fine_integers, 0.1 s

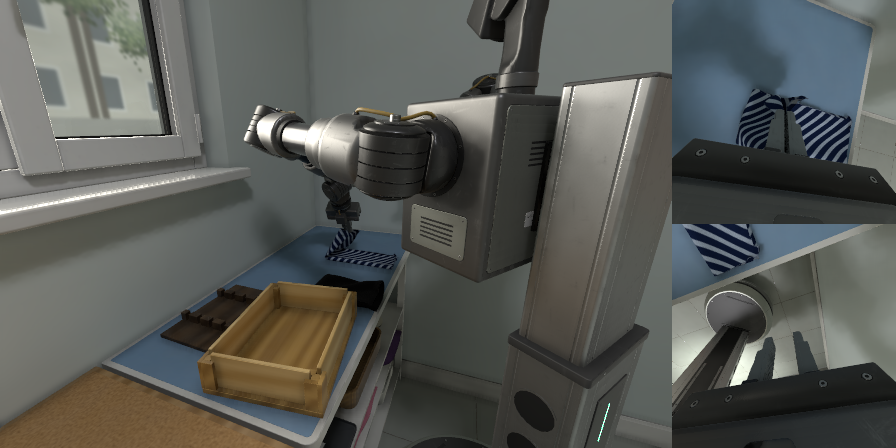R 426 -221 183, -12 -8 -99, 54 -84 0, 26. L 606 -2 110, 35 -41 -84, -75 -67 2, 2. Base. Camera -296 565 456, 83 -48 -29, -50 -86 -2
42587,-22119,18350,29703,8667,-2074,2644,60587,-166,11025,25569,-11396,7427,248,0,0,0

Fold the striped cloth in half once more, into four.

42600,-22111,18328,29688,8651,-2092,2644,56731,-3165,9595,25939,-11512,7273,149,-4,0,3
